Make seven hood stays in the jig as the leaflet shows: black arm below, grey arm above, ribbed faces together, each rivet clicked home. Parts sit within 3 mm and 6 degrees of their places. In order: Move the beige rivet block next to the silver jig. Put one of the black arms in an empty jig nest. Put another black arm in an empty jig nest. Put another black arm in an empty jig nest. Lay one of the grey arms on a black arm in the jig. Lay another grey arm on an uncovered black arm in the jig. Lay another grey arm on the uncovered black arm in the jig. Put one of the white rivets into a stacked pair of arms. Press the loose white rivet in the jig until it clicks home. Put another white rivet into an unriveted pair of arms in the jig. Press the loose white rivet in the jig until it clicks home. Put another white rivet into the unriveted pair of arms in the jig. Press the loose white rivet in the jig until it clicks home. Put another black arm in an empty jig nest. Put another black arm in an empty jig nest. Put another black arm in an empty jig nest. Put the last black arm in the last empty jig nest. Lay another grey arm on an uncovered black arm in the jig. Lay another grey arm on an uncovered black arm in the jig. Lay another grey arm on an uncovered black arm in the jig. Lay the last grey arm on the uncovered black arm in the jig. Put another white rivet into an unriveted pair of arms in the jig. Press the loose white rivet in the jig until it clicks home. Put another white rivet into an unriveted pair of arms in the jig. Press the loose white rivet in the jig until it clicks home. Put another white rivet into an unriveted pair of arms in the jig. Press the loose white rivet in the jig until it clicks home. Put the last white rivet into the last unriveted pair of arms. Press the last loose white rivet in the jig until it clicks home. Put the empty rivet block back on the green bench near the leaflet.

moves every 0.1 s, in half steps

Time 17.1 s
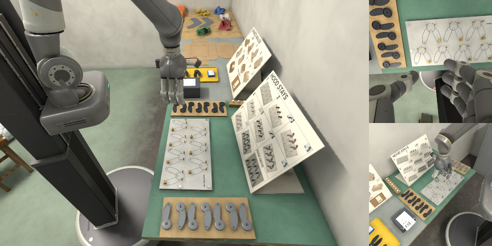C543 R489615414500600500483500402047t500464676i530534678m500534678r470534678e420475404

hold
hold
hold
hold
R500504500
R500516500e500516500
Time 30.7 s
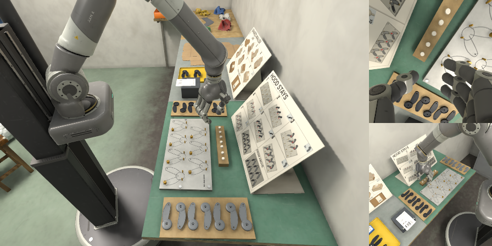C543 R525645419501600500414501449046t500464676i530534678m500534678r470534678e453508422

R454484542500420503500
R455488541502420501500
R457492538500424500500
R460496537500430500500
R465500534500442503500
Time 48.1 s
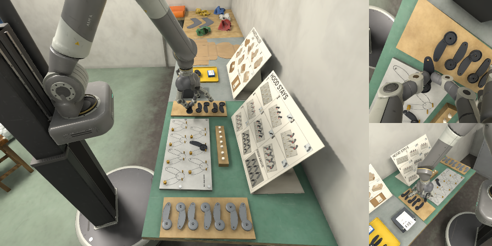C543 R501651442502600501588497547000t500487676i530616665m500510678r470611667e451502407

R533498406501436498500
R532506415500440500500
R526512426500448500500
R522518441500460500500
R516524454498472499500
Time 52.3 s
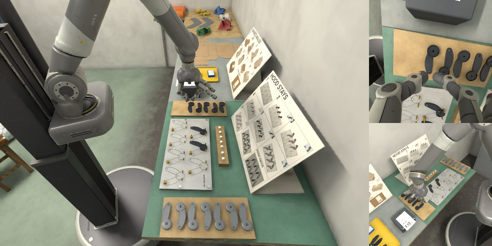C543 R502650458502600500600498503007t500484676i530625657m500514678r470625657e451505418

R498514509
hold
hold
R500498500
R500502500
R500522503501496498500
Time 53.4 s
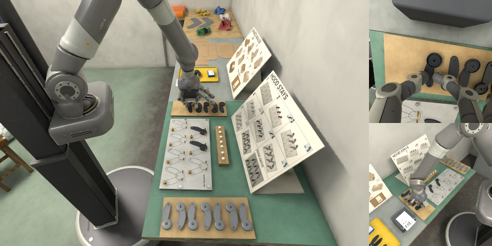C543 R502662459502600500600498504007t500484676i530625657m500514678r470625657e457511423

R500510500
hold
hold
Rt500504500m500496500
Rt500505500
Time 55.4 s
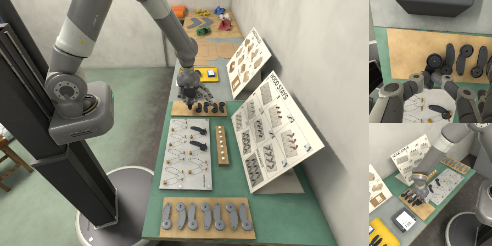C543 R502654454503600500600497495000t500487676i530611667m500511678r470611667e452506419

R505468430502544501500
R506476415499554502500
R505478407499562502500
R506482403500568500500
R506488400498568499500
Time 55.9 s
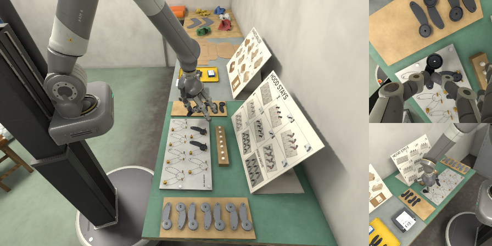C543 R503647431502600500583498444000t500487676i530610668m500511678r470611668e445499410

R506492400497568500500
R507494401499570502500
R506498400499570502500
R506502400498568499500
R506506400498568499500
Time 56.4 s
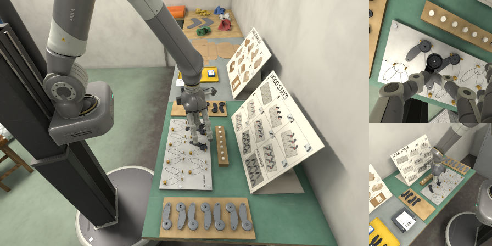C543 R505646400501600498523498403000t500487676i530610668m500511678r470611668e444498404

R507508401499568502500e520508475
R507512404499566502500
R505518407497562500500
R503520418498552499500
R504524434498542499500
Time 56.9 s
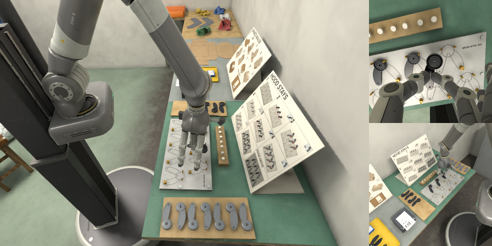C543 R507650375499600498466497406000t500487676i530610668m500511678r470611668e451501398

R504530447497530500500
R503534464498518499500
R501534480498508499500
R499528492500502500500
R500516500
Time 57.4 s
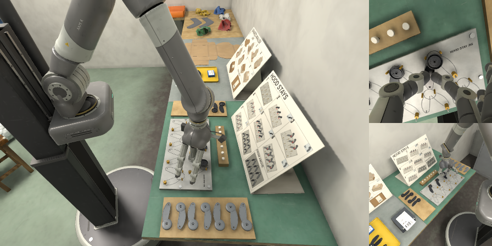C543 R507659368498600498454497411000t500487676i530610668m500511678r470611668e459507395

hold
R499500502498500499500
hold
hold
R501502498
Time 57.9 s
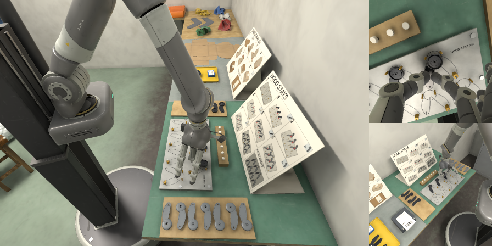C543 R507659368499600497454497411000t500487676i530610668m500511678r470611668e459507395

R501504498
R501508498
R500508500
R500508500
R500508500
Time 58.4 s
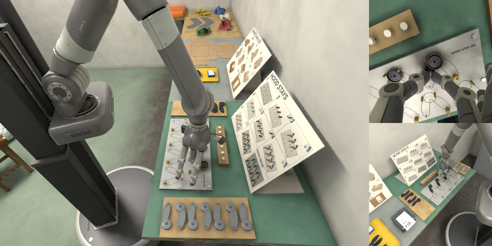C543 R508661368499600497454497411000t500487676i530610668m500511678r470611668e461509395

R500508500
R500506500
hold
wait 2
Ri500501499r500501499
Rt500500499i500507495m500500499r500507495
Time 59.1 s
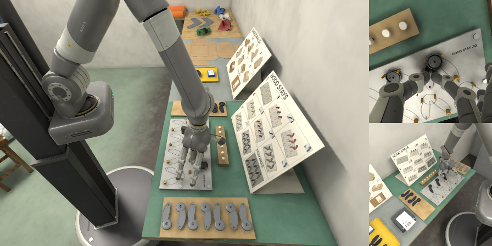C543 R508662368499600497454497411000t500487676i530610668m500511678r470611668e462509394

Rt500497500i500512490m500503500r500512491
Rt500496500i500513490m500504500r500512491
Rr500508493
hold
R498488499
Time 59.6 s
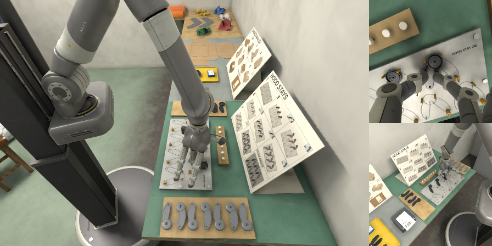C543 R508662368499600497454497411008t500484676i530625657m500514678r470624658e462509394

R498468496
R490456484500508500500
R480452467502520501500
R471456446502534501500
R461464431500546500500
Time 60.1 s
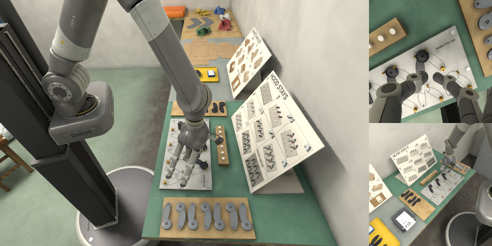C543 R504651361498600498442497419008t500483676i530625657m500515678r470625657e454503393

R454472420500556500500
R448478411500564500500
R446484404500568500500e492496465
R445492402500570500500e498502460
R448500405500566500500e507510465
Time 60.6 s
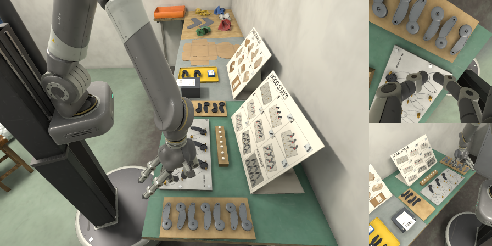C543 R489646336498600499405498468008t500483676i530625657m500515678r470625656e450501385

R452506413500560500500
R459510426500550500500
R466514443500538500500
R477518459500526500500
R484524475497514500500
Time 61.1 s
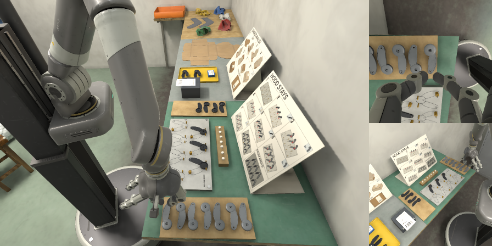C543 R479649317498600501401498511008t500483676i530625657m500515678r470625656e454505376

R493520487497506500500
hold
R500500500
hold
hold
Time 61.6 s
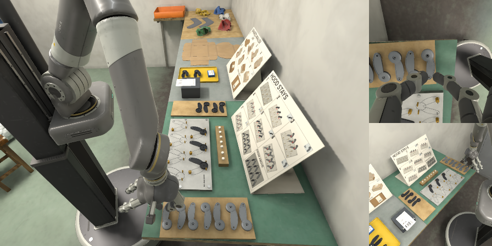C543 R478652316498600500401498514008t500483676i530625657m500515678r470625656e456507375

R497520500
R493540502
R496542502
R498532499
R500524500
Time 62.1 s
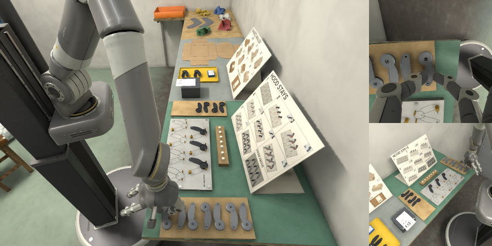C543 R477660316498600500401498514008t500483676i530625657m500515678r470625656e460511371

R499518502
hold
hold
hold
Rt500505500m500495500
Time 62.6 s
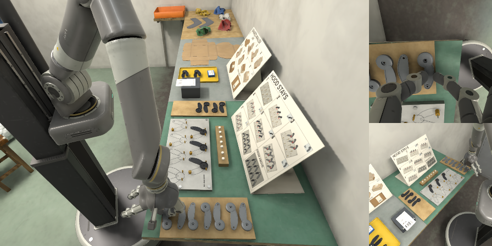C543 R477662316498600500401498514008t500483676i530625657m500515678r470625656e460512370

hold
R500500500t500505500m500495500
Rt500505500m500495500
Rt500503499i500499501m500496498r500498502
Ri500496503m500495497r500496504
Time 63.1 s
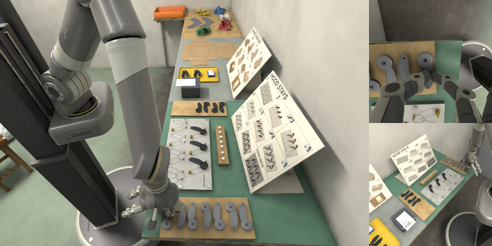C543 R477662316498600500401498514000t500488676i530624657m500511679r470624657e460512370

Ri500494505m500495497r500495505
Ri500495504r500493506
Ri500493506r500493506
hold
hold
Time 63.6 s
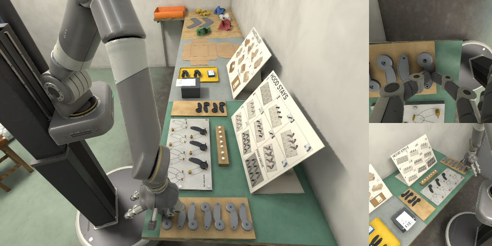C543 R477662316498600500401498514000t500488676i530615665m500511678r470616665e460512370

R502482501i500501499r500500499
R503462505500498500500
R509454517500488500500
R515458532500476500500
R521466545500462500500
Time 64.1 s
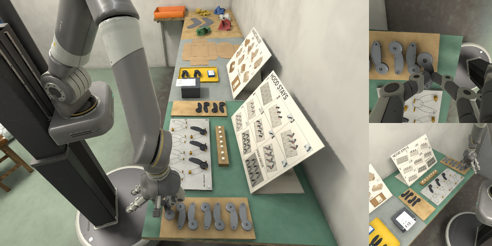C543 R480652321499600500400499500000t500487676i530614666m500511678r470611668e456507376

R525472555502450501500
R532476566500440503500
R538480574499430502500
R540486578500426500500e474480523
R539488579502424501500e479484517
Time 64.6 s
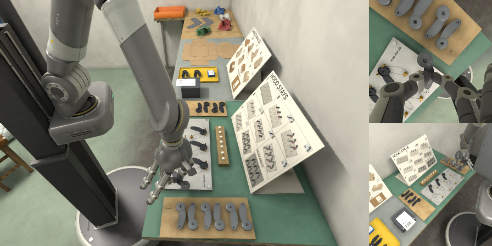C543 R489647341498600498420498440000t500487676i530614666m500511678r470611668e448500385

R537492578502424501500
R539496579500426500500
R539500579500426500500
R537502578500424500500
R537506578500426500500
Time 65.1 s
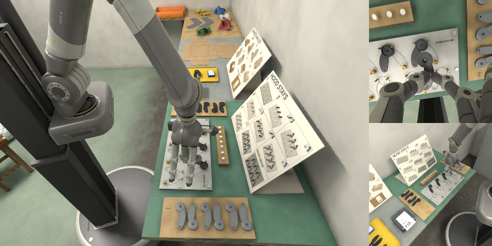C543 R500646363499600497481496402000t500487676i530614666m500511678r470611668e446498390

R537510575501430498500
R533514567503438500500
R528518555500450500500
R522522546500462500500
R515526535501472498500
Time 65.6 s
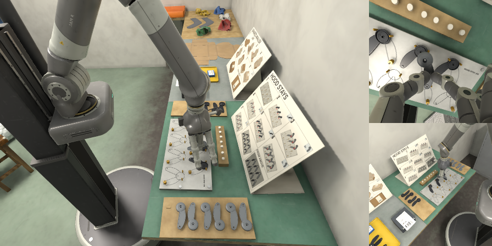C543 R508651379501600497531497405000t500487676i530614666m500511678r470611668e451501394

R509528520501486498500
R504526508
R502516504
hold
hold
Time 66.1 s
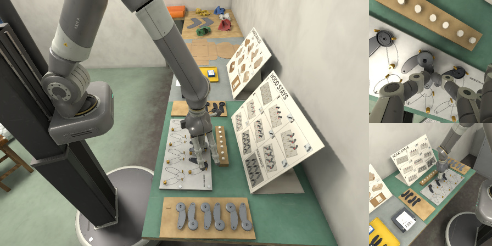C543 R509656381501600497534497406000t500487676i530614666m500511678r470611668e455504394

hold
R500502500500498500500
R500504500
R500508500
R500510500
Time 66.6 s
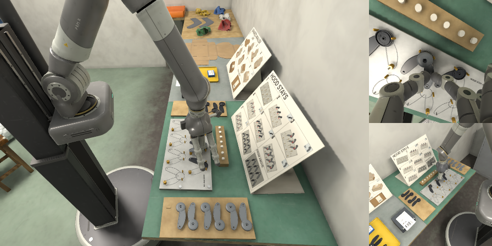C543 R509657381501600497535497407000t500487676i530614666m500511678r470611668e456504394

R500510500
R498508499
R498506499
R500506500
hold
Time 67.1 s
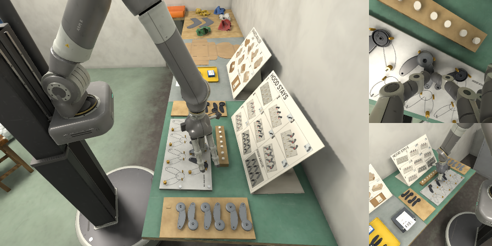C543 R509659381501600497535497406000t500488676i530614666m500511678r470611668e457506394

hold
hold
Ri500504497r500505496
Rt500501499i500505496m500497499
Rt500498499i500509493m500501499r500513490
Rt500496500i500509492m500503500r500510492
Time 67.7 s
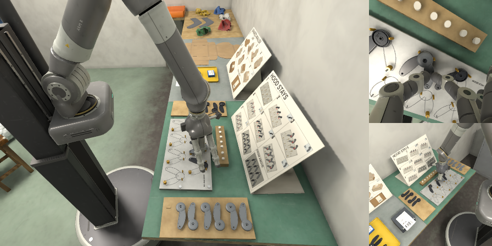C543 R509659381501600497535497406001t500487676i530618663m500511678r470613667e457506394

Rt500496500i500505496m500504500
Ri500504496r500505496
R500496500i500502498
R498480499r500505496
R498464493500498500500r500505495
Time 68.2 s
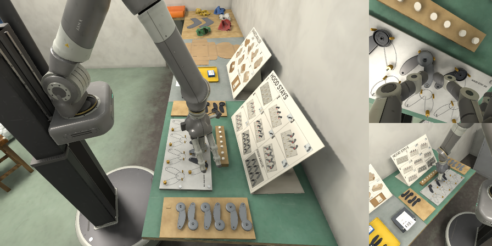C543 R509657381501600497535497406008t500483676i530624657m500515678r470621660e456505394

R493456474500490500500
R489454450500480500500
R485460429500470500500
R480468415502462501500
R478476406500456503500
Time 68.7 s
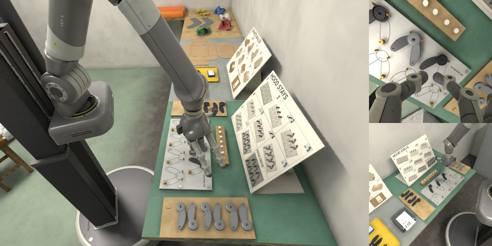C543 R505646366502600498555497417008t500483676i530625657m500515678r470625657e446499385

R475482396499452502500
R475488393502450501500
R475494390502448501500
R473500392500448500500e482510432
R475506396500450500500e484514434
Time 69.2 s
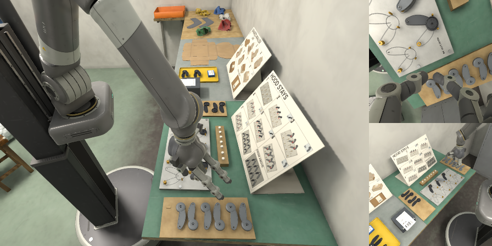C543 R498644337502600499588498453008t500483676i530625657m500515678r470625656e440499368

R476510405499456502500e492518440
R479516417499462502500
R485520435500470500500
R489524450500480500500
R492524468498488499500
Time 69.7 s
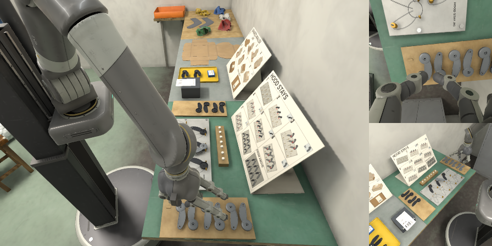C543 R493648315502600501599499484008t500483676i530625657m500515678r470625656e439505353

R495522483
R498514493
hold
hold
hold
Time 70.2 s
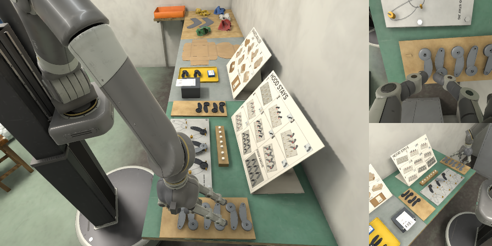C543 R493652313502600500599498486008t500483676i530625657m500515678r470625656e440507351

R498520503
R496540505
R498542503
R500532500
R499524502
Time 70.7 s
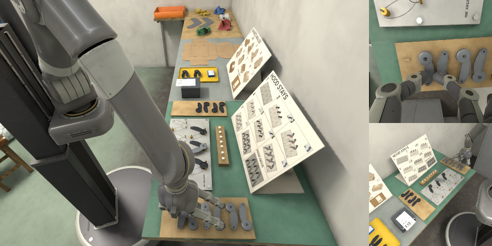C543 R492660314502600500599498486008t500483676i530625657m500515678r470625656e444511348

R500516500
R500508500
R500502500
hold
Rt500504500m500496500
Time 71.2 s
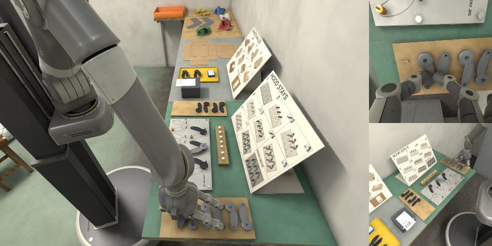C543 R492662314502600500599498486008t500483676i530625657m500515678r470625656e445512347

Rt500505500m500495500
Rt500505500
Rt500505500m500495500
Rt500501499i500499501m500497499r500499501
Rt500502499i500495505m500495498r500496504
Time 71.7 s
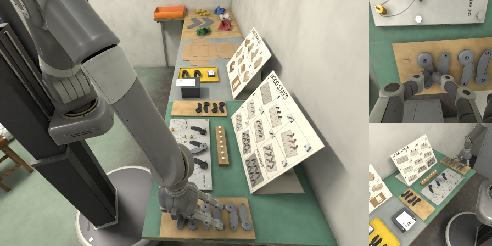C543 R492662314502600500599498486000t500487676i530624657m500511679r470624657e445512347

Ri500493506r500494505
Ri500493506r500493506
Rm500496498r500492506
Ri500496503r500493506
Rr500494504
